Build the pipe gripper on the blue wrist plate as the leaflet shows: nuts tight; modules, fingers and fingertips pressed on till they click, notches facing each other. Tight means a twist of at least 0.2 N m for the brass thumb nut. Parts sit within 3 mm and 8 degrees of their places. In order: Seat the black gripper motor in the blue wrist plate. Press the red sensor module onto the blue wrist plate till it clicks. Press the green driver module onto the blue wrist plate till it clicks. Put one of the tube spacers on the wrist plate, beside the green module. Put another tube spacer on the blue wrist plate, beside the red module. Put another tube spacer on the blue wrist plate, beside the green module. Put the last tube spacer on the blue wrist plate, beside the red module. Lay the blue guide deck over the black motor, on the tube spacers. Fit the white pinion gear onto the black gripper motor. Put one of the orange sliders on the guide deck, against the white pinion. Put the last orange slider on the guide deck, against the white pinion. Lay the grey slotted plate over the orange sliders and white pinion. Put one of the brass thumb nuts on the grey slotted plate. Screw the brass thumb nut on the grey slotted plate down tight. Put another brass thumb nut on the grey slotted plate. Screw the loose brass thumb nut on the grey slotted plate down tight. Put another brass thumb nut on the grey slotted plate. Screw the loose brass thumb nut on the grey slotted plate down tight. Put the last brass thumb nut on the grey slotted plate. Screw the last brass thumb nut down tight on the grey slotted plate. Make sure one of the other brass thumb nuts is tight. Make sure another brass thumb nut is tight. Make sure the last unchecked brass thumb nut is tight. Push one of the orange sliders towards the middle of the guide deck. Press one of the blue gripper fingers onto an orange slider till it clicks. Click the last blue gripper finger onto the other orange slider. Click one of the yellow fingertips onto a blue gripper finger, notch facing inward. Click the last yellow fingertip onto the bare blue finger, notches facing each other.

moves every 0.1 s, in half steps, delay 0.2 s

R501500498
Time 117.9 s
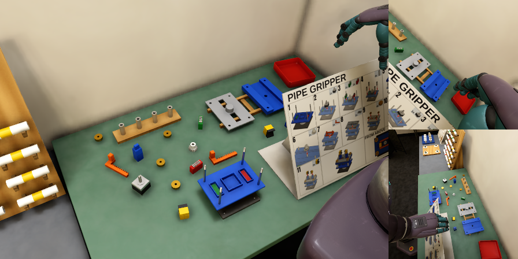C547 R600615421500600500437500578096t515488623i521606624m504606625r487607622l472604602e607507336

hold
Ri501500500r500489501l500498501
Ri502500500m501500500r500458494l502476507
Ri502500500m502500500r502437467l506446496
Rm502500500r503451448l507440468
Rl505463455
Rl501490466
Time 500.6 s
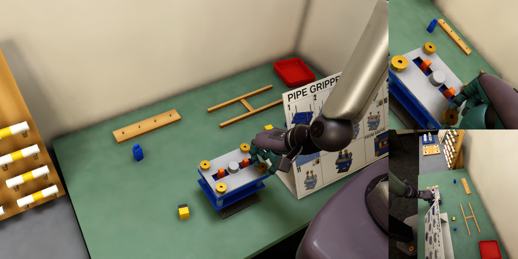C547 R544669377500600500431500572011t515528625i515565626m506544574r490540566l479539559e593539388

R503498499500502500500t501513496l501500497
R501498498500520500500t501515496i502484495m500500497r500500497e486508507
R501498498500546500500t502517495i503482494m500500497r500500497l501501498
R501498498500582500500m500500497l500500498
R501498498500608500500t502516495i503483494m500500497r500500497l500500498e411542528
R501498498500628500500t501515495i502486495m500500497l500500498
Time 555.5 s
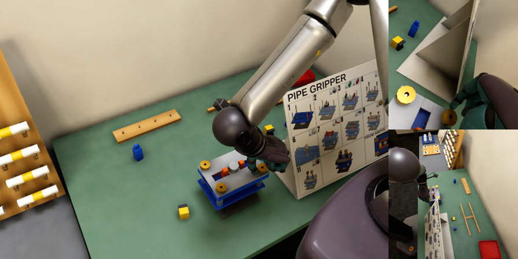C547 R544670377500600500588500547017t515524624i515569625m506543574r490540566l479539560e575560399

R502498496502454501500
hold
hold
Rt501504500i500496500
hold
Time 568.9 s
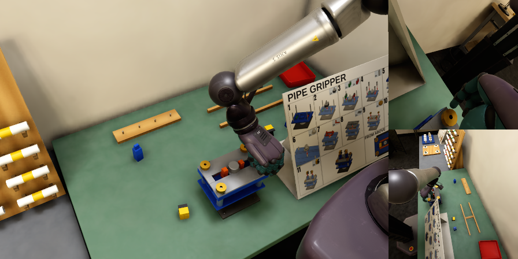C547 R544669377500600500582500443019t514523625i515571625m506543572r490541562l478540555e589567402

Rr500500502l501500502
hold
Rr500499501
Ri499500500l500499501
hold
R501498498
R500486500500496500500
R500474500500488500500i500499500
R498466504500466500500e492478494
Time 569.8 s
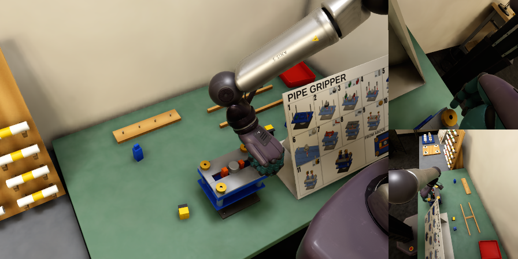C547 R544669377500600500582500443019t514523625i515571625m506544574r490540566l478539559e589567402

R498466505500446500500e479478493
R493470510500430500500e470478493
R492474514500424500500
R490480517500422500500
R488484521500422500500
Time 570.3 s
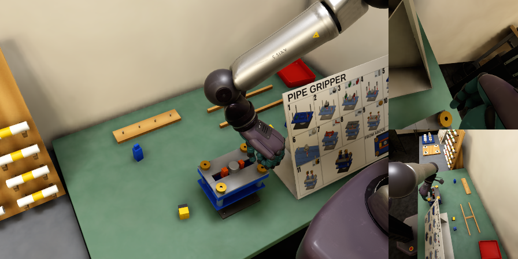C547 R544663379500600500595500469019t514523625i515570625m506544574r490540566l478539559e587563401

R488488523502420501500
R487490525502420501500e480482491
R487494525503420499500e485484493
R487496525501422498500
R486498527501422498500
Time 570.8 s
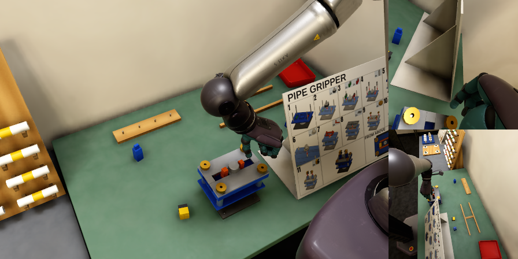C547 R541661383499600500597501522019t514523625i515570625m506544574r490540566l478539559e581558399

R487498525500420500500
R487500525502420501500
R487502525502420501500e517478492
R488506523502422501500e522486495
R488510521500422500500
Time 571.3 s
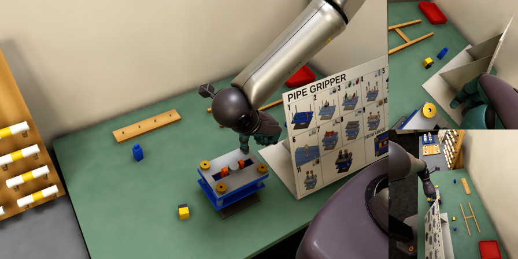C547 R538661389500600500572500570019t514523625i515570625m506544574r490540566l478539559e581554397

R491516520500422500500
R493520516500420500500
R495524511502420501500
R497526507502424501500e540498498
R498528504500442500500
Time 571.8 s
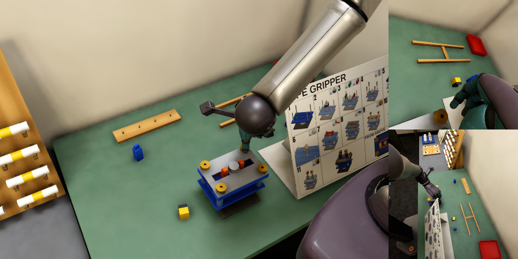C547 R535664393500600500526500597019t514523625i515570625m506544574r490540566l478539559e586551396

R500530500499462502500
R501522498
hold
hold
hold
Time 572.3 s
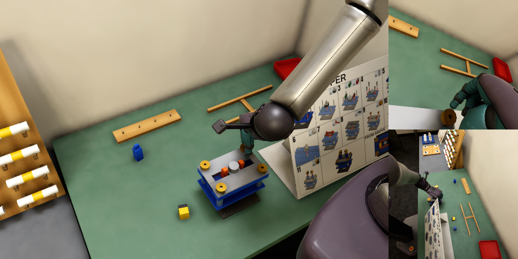C547 R535669394500600500493500600019t514523625i515570625m506544574r490540566l478539559e591552396

hold
hold
hold
R502500501
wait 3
R500500500500496500500t500502500i500498500
R500500500501494498500t500506500i500495500
R501498498501494498500i500495500
Rt500506500i500494500
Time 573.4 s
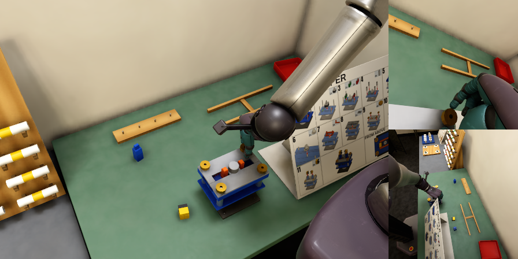C547 R535670394500600500492500600018t515524625i515570625m506544574r490540566l478539559e591553397

R501500498t500501500i500494500
Rt501507498i501493498
Rt503523492i504478492m500500497r500500498l501501498
Rt505537483i507466483r500500497
Rt505540480i507463479m500500497r500500497l501501497
Rt506540480i507462479m500500497r500500497
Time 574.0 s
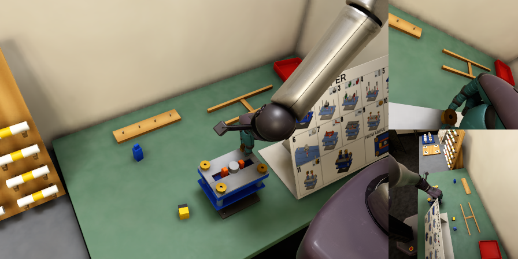C547 R535670394501600500490500600009t514529624i516563625m506544573r490540565l479539558e591552396

R503498499500512500500m500500497r500500497l500500498
R503498499500524500500t508539481m500500497r500500497l500500498
R503498499500536500500m500500497r500500497l500500498
R503498499500540500500e478520510
R503498499500542500500t510539481m500500497r500501497l500501498
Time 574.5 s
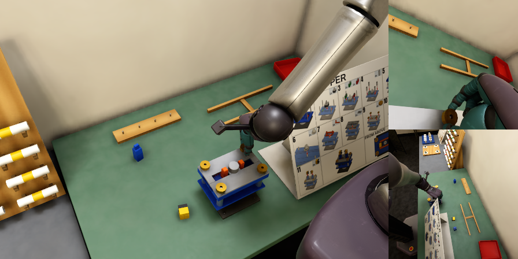C547 R535670394500600500497500600008t512531624i516563625m506544568r490540560l479540554e590553397

R503498499500542500500
R496498498502540501500t512538480i507464480m500500497l500501498
R495498498502538501500
R495498498500528500500t514538481i507465481m500501498r500501499l500501499
hold
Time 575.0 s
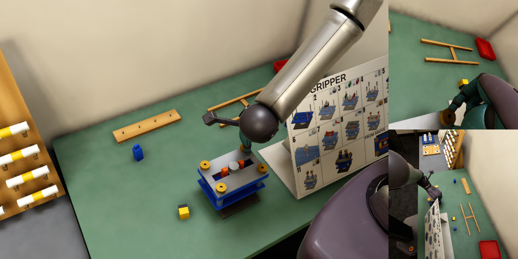C547 R536670394501600500525500597005t509532623i516561624m506544564r490541557l478541552e586556398

R496498498499508502500
Rt517538481r500502499
hold
hold
R501498498500500500500
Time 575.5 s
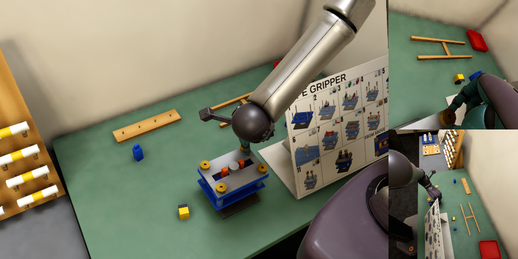C547 R536670394500600500535500594005t508533623i516561624m506545563r490543556l478542551e584558399

Rt518538480i507466481
hold
hold
hold
Rt516537481i506468483
Rt508519494i502483494
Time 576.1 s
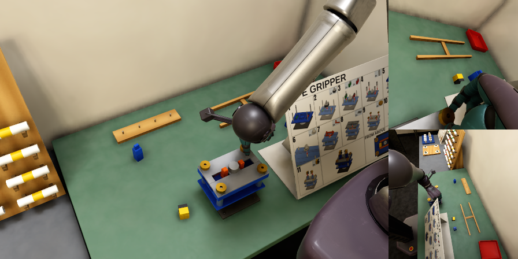C547 R536670394501600500535500594005t511533623i516561624m506545563r490543556l478542551e584558399

Rt499500500i500501500
Rt499498500i500502500
Rt500496500i500504500
Rt503492500i500507500m500499503r500498502l500499502
Rt506492500i500508500m500499504r500499504l500499503
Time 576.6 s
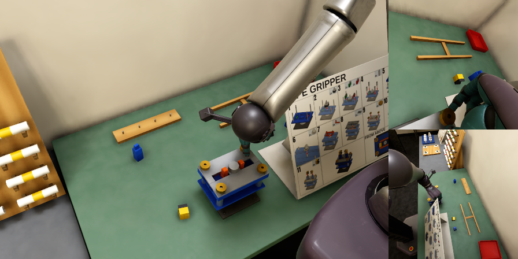C547 R536670394501600500535500594010t509530624i516564625m506545563r490543556l478542551e584558399

R501500498t505495501i500503501m500500506r500498507l501498505
Rt503499501m500500506l501499503
Rt501501500i500499500m500500506r500500504l501498503
Rt501502500m500499504r500500502l501499503
Rm500499503r500500502
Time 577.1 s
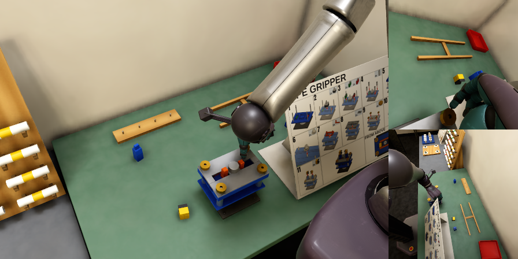C547 R536670394500600500535500594020t514522624i516570626m506544570r490541563l478540556e584558399

Rm500500502l500500502
Rr500500502
Rr500499501l500500501
Rt501502500
R500500500500490500500t501504500i500498500
R498498499500476500500t501510498i501491498m500500498r500500498l500501498
R496498498500470500500t502520495i502481495m500500497r500500497l501500497
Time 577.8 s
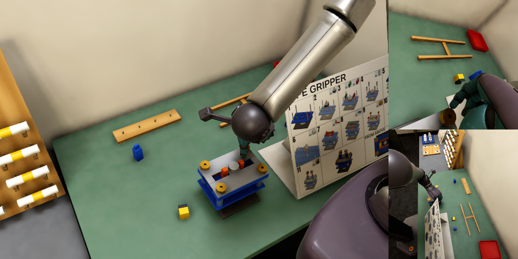C547 R536670394500600500534500594018t515523624i516570625m506544574r490540566l479539559e584558399

Rt503531488i504470488m500500497l501500497
Rt504536483i506467483m500500497r500500497l501500498
Rm500500497r500500497l500500498
R498498499502506501500t503536483i505465482m500500497l500500498
R500498500502518501500m500500497r500500497l500500498
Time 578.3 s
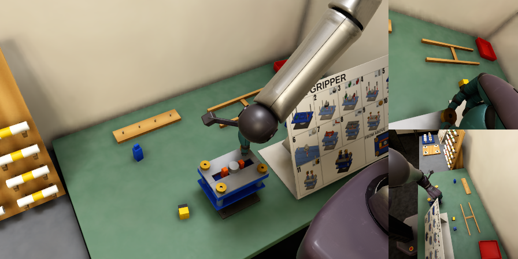C547 R535670394500600500522500598008t517531623i516563624m506544570r491540562l479539556e585556398

R500498500502530501500m500500497l500501498
R500498500500538500500e486520507
R500498500500542500500m500500497r499501498l500501498
R500498500500542500500
R501498498500542500500
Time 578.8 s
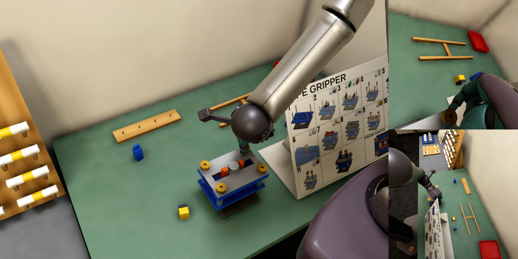C547 R535670394500600500536500593007t514531623i516563624m507544566r491540559l479540553e583557399

R503498499500542500500m500501499r500501499l500501499
R503498499500534500500t510536482
hold
Rt512536482r500502499
hold
